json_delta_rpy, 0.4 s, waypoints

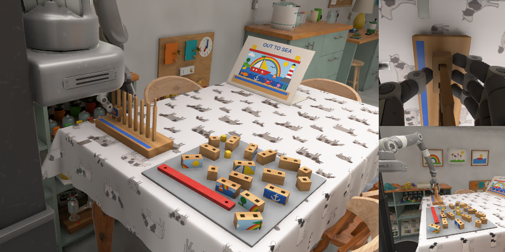R 454 363 95, 4 1 -100, 100 -4 4, 28, tips 0 -27 175, 30 24 178, 0 25 178, -30 26 178. Base. Camera -275 -646 612, 68 59 -43, 68 -73 8

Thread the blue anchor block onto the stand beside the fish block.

{"arm": {"position": {"x": -0.1, "y": -0.3, "z": 0.7}, "grip": 0.21, "thumb": {"thumb_x": 0.0, "thumb_y": -2.3, "thumb_z": 0.0}, "index": {"index_x": 0.0, "index_y": 3.0, "index_z": 0.0}, "middle": {"middle_x": 0.0, "middle_y": 2.0, "middle_z": 0.0}, "ring": {"ring_x": 0.0, "ring_y": 1.7, "ring_z": 0.0}}}
